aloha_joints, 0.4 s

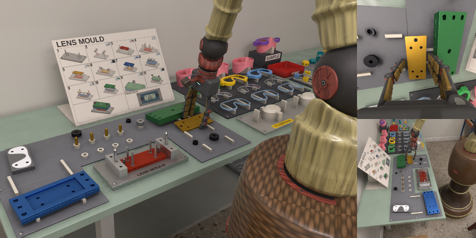R joints 48 25 37 93 16 14 57, 435 -420 27, 18 -11 -98, 85 -48 21, 68. Torso joints 239. Base. Camera 108 604 573, 32 -83 -46, -93 -38 4
[0.836, 0.438, 0.639, 1.626, 0.273, 0.242, 0.994, 0.52, 0.239, 0.000, 0.000, 0.000]

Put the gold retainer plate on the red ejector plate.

[0.836, 0.437, 0.642, 1.625, 0.278, 0.238, 0.988, 0.31, 0.239, 0.000, 0.000, 0.000]
